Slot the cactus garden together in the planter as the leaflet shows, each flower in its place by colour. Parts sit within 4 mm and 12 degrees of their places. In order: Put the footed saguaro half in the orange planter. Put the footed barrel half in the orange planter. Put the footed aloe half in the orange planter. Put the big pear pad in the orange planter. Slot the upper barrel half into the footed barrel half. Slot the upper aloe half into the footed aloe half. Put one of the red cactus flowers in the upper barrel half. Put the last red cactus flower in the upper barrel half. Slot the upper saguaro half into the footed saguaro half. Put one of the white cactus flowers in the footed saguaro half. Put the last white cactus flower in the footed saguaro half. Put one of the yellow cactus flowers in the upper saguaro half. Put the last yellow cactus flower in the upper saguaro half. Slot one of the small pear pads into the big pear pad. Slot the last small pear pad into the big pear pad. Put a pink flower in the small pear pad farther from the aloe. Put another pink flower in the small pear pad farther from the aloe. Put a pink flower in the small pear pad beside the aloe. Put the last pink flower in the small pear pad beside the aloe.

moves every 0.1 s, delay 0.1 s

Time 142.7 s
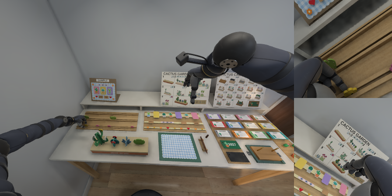C541 R545565331500600500508500600096t515488623i521606624m504606625r487607622l472604602e615543281 L371676362504600499501499400006t515468625i515439625m507457574r490460566l479461560e375581274 E505541

Lt500495500i500504500
Lt500494500i501505500
Li501505500
Lt500494500i500500499
Lt500495500i500499500
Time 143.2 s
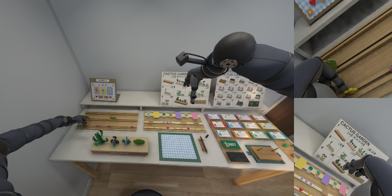C541 R545565331500600500508500600096t515488623i521606624m504606625r487607622l472604602e615543281 L370675362504600500501500400000t515463625i516442626m507457574r490460566l479461560e375581274 E505541

Lt500494500
Lt500497498i500504499
Lt501493497i501509498m500500497r500500497l500500498
L500500501l501500497
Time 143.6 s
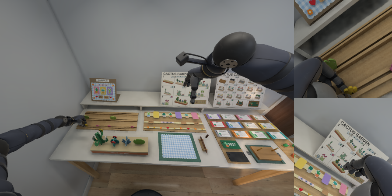C541 R545565331500600500508500600096t515488623i521606624m504606625r487607622l472604602e615543281 L370675362504600499501499400000t515460625i516442625m507457574r490460566l479461560e375581274 E505541

L500495500m500500497r500500497
L501488499i501507498m500500497r500500497l501499497
L505478495m500500497r500500497
L511471488m500500497r500500497l500500498
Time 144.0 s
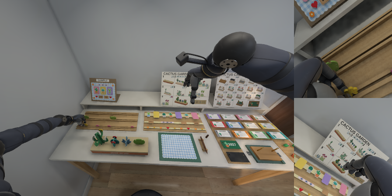C541 R545565331500600500508500600096t515488623i521606624m504606625r487607622l472604602e616543280 L371672361504600499501499400000t515459624i516445625m507457570r490460562l479461556e374579273 E505541

L519468481501499500500m500500497r500500497l500500498
L525468475
L528470472501499500500m500500497r500499498l500499498
L529471471502499500500
